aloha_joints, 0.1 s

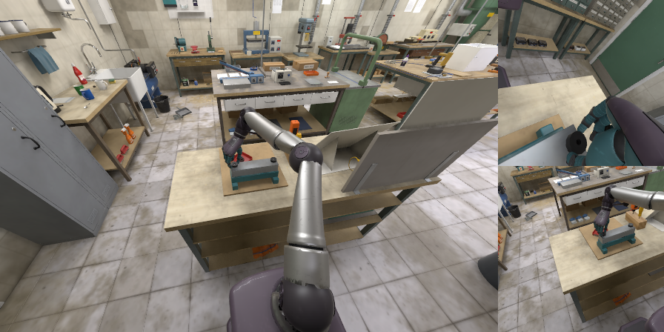R joints 19 67 61 45 -18 97 -104, 621 97 151, 1 0 -100, -57 82 0, 18, tips 15 24 124, 15 70 125, 6 44 74, -10 40 66, -22 39 59. Torso joints 678. Base. Camera 25 138 708, 71 -14 -69, -19 -98 0
[0.333, 1.165, 1.069, 0.787, -0.314, 1.695, -1.809, 0.19, 0.015, 0.024, 0.124, 0.015, 0.070, 0.125, 0.006, 0.044, 0.074, -0.010, 0.040, 0.066, -0.022, 0.039, 0.059, 0.678, 0.000, 0.000, 0.000]

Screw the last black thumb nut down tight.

[0.329, 1.170, 1.070, 0.780, -0.314, 1.704, -1.817, 0.15, 0.015, 0.023, 0.124, 0.015, 0.065, 0.125, 0.006, 0.044, 0.074, -0.010, 0.040, 0.066, -0.021, 0.040, 0.058, 0.678, 0.000, 0.000, 0.000]
